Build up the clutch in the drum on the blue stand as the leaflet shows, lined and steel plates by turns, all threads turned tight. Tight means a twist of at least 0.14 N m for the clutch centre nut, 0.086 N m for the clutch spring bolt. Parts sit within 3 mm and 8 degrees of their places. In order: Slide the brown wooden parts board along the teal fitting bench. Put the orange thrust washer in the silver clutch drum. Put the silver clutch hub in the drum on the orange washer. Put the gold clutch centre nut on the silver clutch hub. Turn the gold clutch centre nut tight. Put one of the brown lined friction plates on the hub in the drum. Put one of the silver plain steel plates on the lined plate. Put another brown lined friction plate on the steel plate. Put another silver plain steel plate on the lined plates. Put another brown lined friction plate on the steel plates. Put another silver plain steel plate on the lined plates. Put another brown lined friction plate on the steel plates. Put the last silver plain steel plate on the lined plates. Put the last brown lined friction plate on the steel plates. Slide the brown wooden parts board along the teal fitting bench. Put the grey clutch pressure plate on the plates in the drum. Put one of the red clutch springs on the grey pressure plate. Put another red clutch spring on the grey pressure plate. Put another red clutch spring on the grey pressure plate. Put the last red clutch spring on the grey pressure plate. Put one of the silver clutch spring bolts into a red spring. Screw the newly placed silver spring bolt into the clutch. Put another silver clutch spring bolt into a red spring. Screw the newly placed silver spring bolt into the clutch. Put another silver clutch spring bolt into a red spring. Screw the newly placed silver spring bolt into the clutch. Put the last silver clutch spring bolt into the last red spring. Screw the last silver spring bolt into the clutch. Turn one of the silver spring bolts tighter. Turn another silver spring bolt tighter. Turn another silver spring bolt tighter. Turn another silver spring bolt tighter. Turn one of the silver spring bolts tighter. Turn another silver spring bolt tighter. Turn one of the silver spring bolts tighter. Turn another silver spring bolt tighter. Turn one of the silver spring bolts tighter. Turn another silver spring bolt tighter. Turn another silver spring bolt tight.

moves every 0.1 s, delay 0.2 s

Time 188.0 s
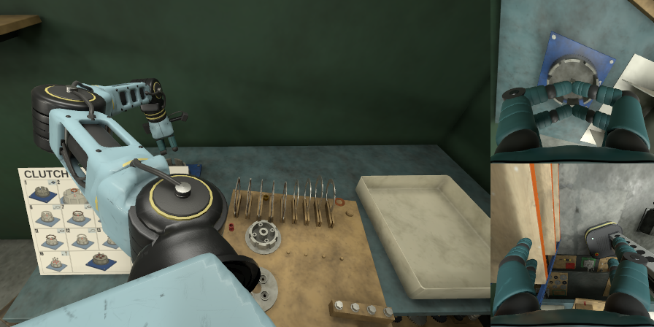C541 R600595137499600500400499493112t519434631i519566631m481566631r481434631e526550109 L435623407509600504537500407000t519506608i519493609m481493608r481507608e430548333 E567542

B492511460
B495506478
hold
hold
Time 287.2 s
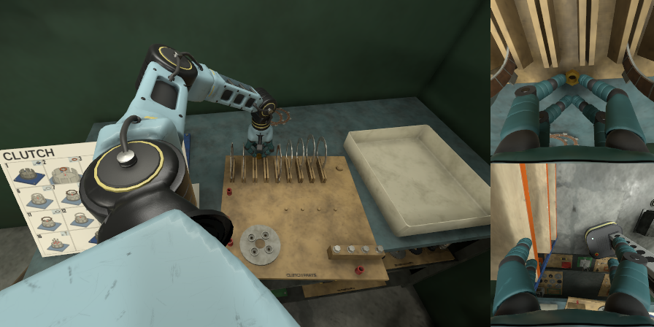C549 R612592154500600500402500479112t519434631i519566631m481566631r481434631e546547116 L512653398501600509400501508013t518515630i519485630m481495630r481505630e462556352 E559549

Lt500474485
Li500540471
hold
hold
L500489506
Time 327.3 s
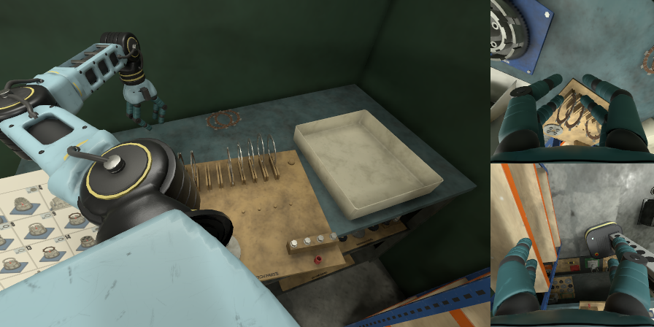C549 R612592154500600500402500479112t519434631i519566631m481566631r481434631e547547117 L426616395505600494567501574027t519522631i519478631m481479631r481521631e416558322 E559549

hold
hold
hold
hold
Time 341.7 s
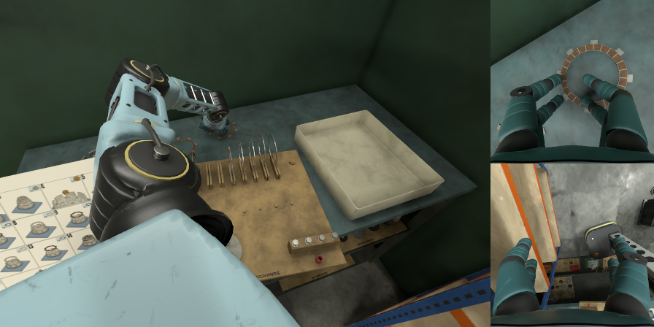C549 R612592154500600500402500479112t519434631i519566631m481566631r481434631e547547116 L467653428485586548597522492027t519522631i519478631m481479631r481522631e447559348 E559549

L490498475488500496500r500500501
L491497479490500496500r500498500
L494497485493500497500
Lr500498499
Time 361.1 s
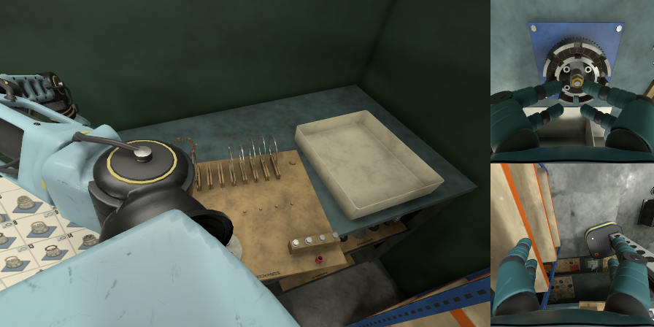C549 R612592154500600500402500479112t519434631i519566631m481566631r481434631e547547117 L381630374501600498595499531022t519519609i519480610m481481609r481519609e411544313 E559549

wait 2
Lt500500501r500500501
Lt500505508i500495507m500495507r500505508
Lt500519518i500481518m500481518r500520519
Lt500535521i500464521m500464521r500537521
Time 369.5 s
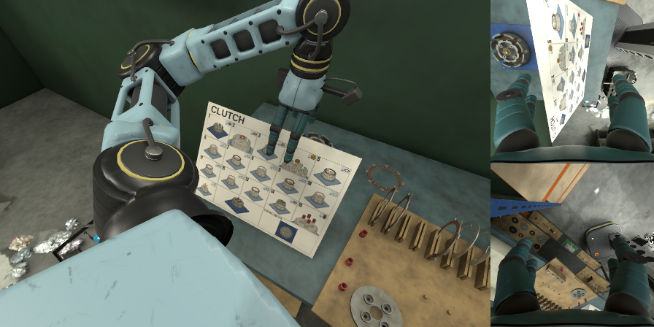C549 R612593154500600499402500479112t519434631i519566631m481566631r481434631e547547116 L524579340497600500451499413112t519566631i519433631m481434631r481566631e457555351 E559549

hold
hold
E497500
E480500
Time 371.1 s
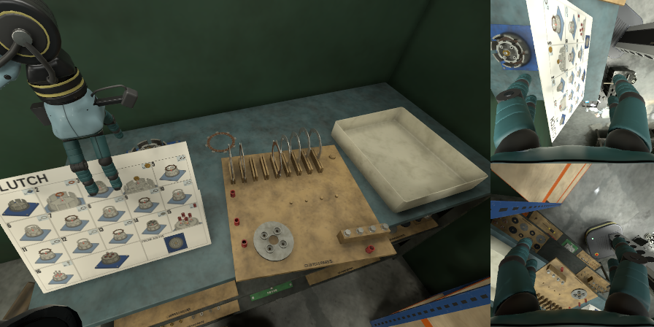C550 R633593264500600499451500413112t519434631i519566631m481566631r481434631e617547190 L435579322498600498532499405112t519566631i519433631m481434631r481566631e382555278 E510550

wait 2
R493502511502494500500t500511500i500489500m500490500r500510500
R487506525504487500500t500512500i500488500m500488500r500512500
R480510543506479501500t500511500i500489500m500489500r500511500
R475512557507473500500t500510499i500490499m500490499r500510499
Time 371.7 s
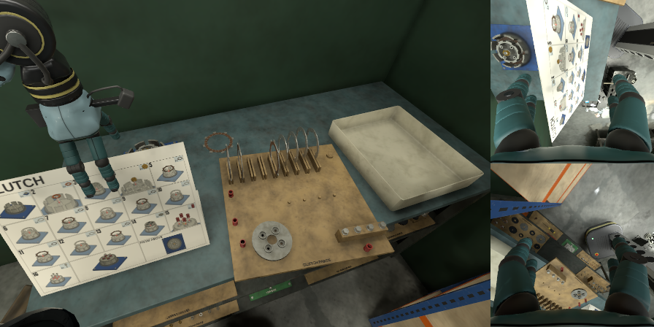C549 R632593266500600500454500411106t519439632i519562632m481562632r481438632e618547192 L434579321498600498533499406112t519566631i519433631m481434631r481566631e381555278 E510550

R471515571509468500500t500511500i500489500m500489500r500511500
R468517580511464499500t500511500i500489500m500489500r500511500
R466518586512461498500t500512500i500488500m500488500r500512500
R465518588513460497500t500512500i500489500m500489500r500511500
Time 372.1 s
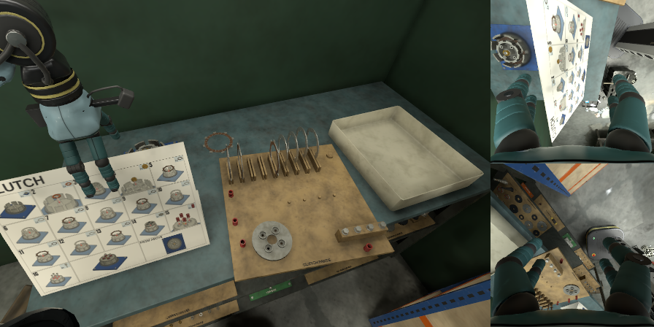C550 R625597284499600507481506402079t519453631i519548631m481549631r481451631e625549207 L434579321498600498533499406112t519566631i519433631m481434631r481566631e381555278 E510550

R464518588514460496500t500512500i500489500m500489500r500511500
R462518586515460494500t500512500i500488500m500488500r500512500
R460519583515461493500t500512500i500488500m500488500r500512500e495513567
R458518579515461492500t500512500i500488500m500488500r500512500e490511564
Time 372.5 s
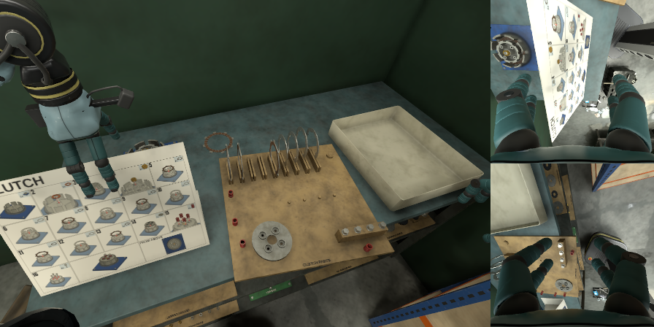C550 R614603311496598518523518404053t519467631i519536631m481536631r481464631e627553229 L434579321498600498533499406112t519566631i519433631m481434631r481566631e381555277 E510550

R457518575515461490500t500512500i500487500m500487500r500513500
R455518570516461489500t500506500i500488500m500488500r500512500
R452518566516462488500t500505500i500494500m500494500r500506500
R450518561516462487500t500502499i500498499m500498499r500502499
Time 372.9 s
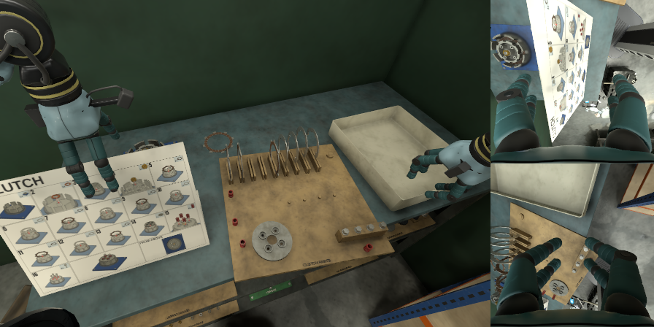C550 R602609336494595529561527425025t519481631i519522632m481523632r481477632e624556248 L434579321498600498533499406112t519566631i519433631m481434631r481566631e381555277 E510550

R449518558516463486500t500506498i500493497m500493497r500507497
R447518555516463485500t500501500i500498500m500497500r500503500
R447518553516464484500
R447518551516465484500t500498501i500501501
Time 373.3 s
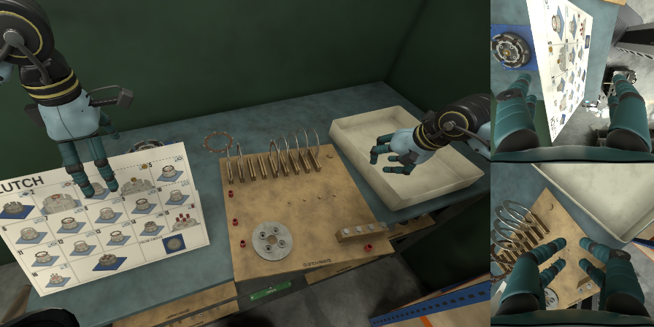C550 R587615356492591540588526460013t519486630i519516630m481516630r481484630e616560263 L434579321498600498533499406112t519566631i519433631m481434631r481566631e381555277 E510550

R451517548516468484500
R456516544515471485500
R464513538513476486500
R472510532511480488500
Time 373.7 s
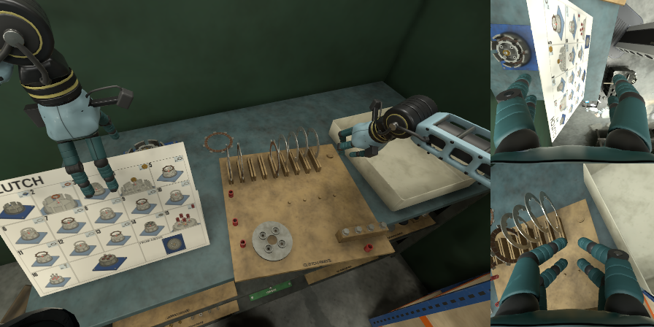C550 R571620372490586550599513498015t519485631i519516631m481515631r481485631e605564275 L434579321498600498533499406112t519566631i519433631m481434631r481566631e382555277 E510550

R482506522
hold
R497500504502497498500
hold
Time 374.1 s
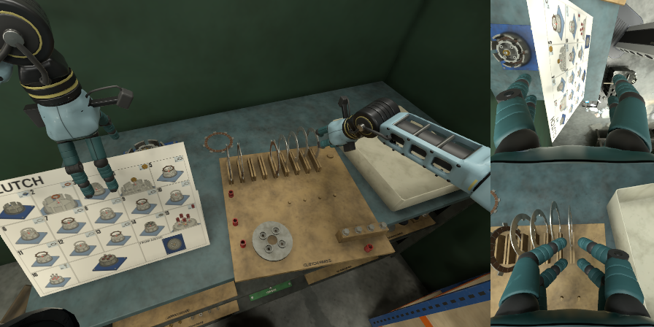C550 R562623382488582557598501518015t519485631i519516631m481515631r481485631e598566281 L434579321498600498533499406112t519566631i519433631m481434631r481566631e382555277 E510550

hold
hold
hold
hold
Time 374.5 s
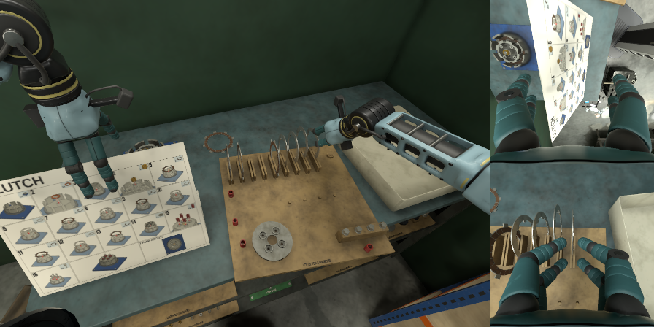C550 R562623382488581557598500520015t519485631i519516631m481515631r481485631e597566281 L434579321498600498533499406112t519566631i519433631m481434631r481566631e382555277 E510550

R501500499
R502500499
hold
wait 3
R500506505
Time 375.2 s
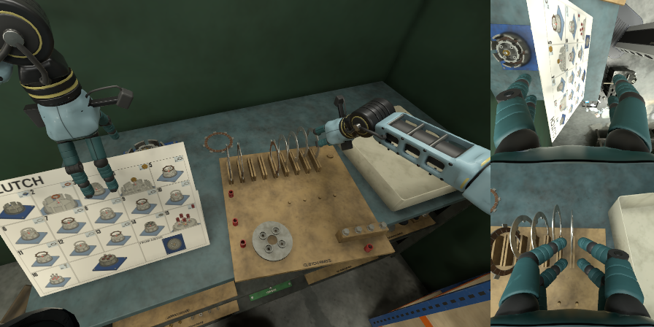C550 R562624383488581557598500520015t519485631i519516631m481515631r481485631e597566281 L434579321498600498533499406112t519566631i519433631m481434631r481566631e382555277 E510550

R499513511
R498518514
R497519514
R497518513
R498517511
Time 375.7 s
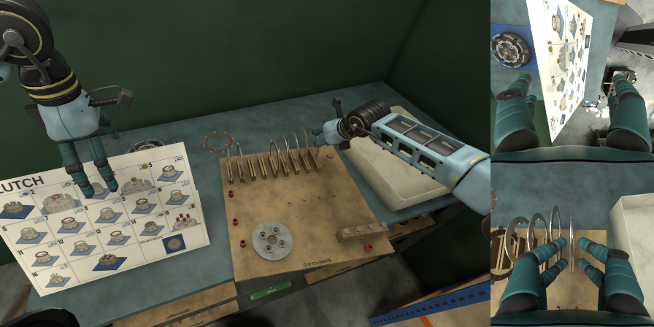C550 R562628386488581557598500520015t519485631i519516631m481515631r481485631e592569284 L434579321498600498533499406112t519566631i519433631m481434631r481566631e382555277 E510550

R499512507
hold
hold
Rt500505500i500495500m500494500r500506500
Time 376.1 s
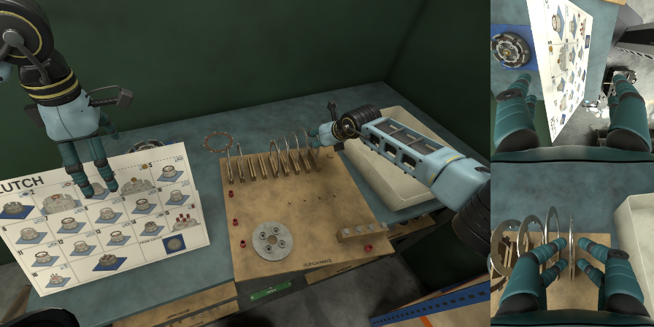C550 R561633390488581557598500520015t519485631i519516631m481515631r481485631e587571286 L434579321498600498533499406112t519566631i519433631m481434631r481566631e382555277 E510550

hold
Rt500505500m500494500r500506500
Rt500505500i500495500m500494500r500506500
Rt500505500i500495500m500494500r500506500
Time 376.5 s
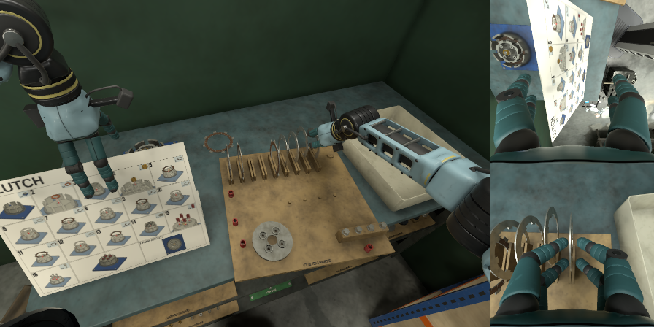C550 R561633390488581557598500520007t519489631i519512631m481511631r481489631e586571286 L434579321498600498533499406112t519566631i519433631m481434631r481566631e382555277 E510550

Rt500505500i500495500
Rt500504500i500495500m500499499r500501499
Rt500505497i500492496m500490495r500510495
Rt500513492i500479488m500477486r500523486
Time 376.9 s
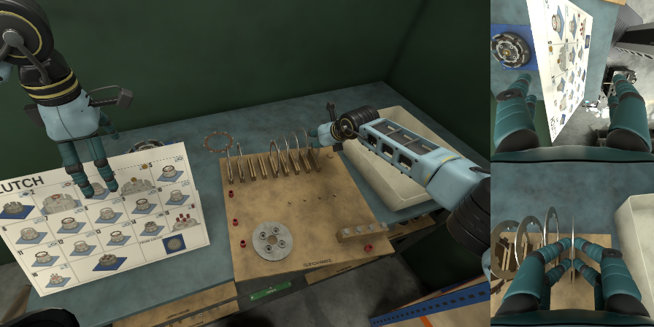C550 R561633390488581557598500520000t519494632i519508632m481508632r481492632e586571286 L434579321498600498533499406112t519566631i519433631m481434631r481566631e382555277 E510550

Rt500521486i500468477m500467476r500534476
Rt500522486i500467476m500466475r500535475
hold
R500499498501500500500
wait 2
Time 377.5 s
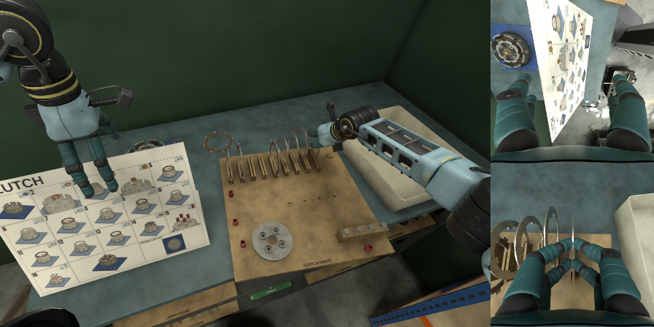C550 R561633390488581557598500520000t519495630i519507630m481506631r481494631e586571286 L434579321498600498533499406112t519566631i519433631m481434631r481566631e382555277 E510550

hold
R501488499 L508500505499493499500
R501475498 L516501513499484498500e511505520
R500457497500501502500 L526503524497474496500e518505530
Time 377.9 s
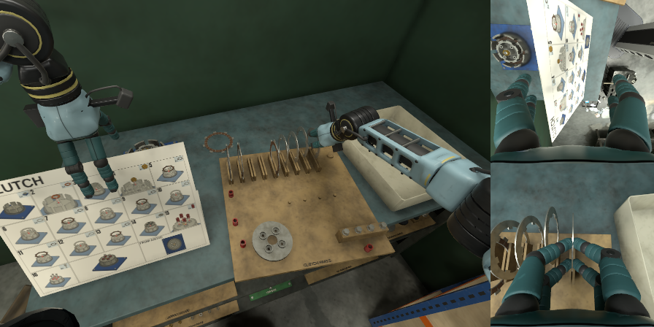C550 R561633390488581558598500520000t519495630i519506630m481506631r481494631e587571286 L434579321498600498533499406112t519566631i519433631m481434631r481566631e382555277 E510550

R498444493499502505500 L533503533497466495500e523500535
R494437484498504512500 L538504540495461495500e526494537
R489436472497506521500 L539504544495458495500e529487537
R482441457495509532500 L540504545494457496500e532486537
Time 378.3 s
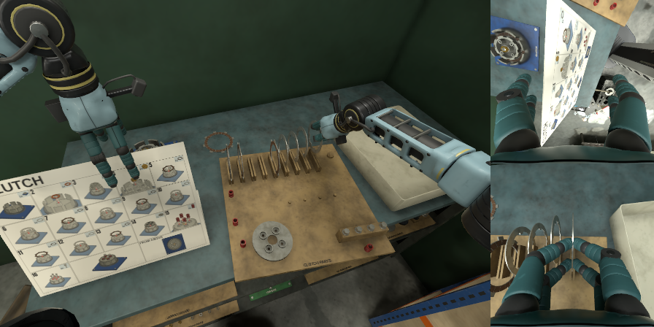C550 R560621389487581558598502519000t519495630i519506630m481506631r481494631e593565284 L442580328503600495557494418112t519566631i519433631m481434631r481566631e388555287 E510550

R477446445492511542500e547496462 L541504544493457496500
R473453435489512549500 L542504542492457496500
R470457431486512553500 L544504539492456497500
R467460430483511554500 L546505535491456497500
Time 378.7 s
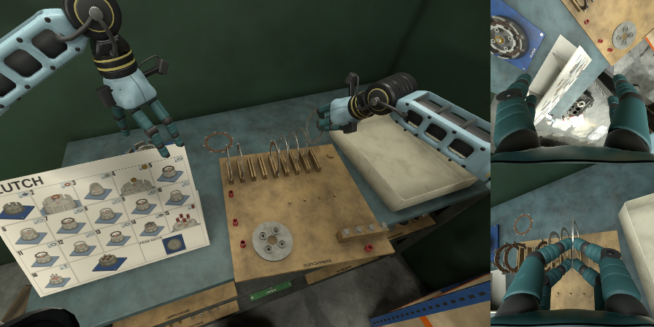C550 R554603377467576556593535508000t519495630i519506630m481506631r481494631e607562274 L454581342511599489586486452112t519566631i519433631m481434631r481566631e398552298 E510550

R463464433481510553500 L548505531490457498500
R456476449482507546500 L549505527489457498500
R449490470484504537500 L551505523488457499500
R446505493489502524500 L553505519487458499500
